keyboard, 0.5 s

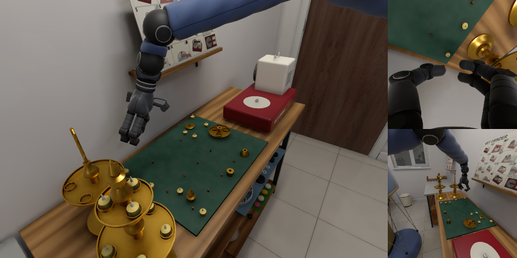R -221 422 565, -34 93 -17, -12 -22 -97, 25, tips 0 -25 158, 15 23 160, -15 23 160. Base. Camera 1373, -3 57 82, 100 5 0

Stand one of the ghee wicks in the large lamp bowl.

> a31 f37 s4 i3 e9 l11
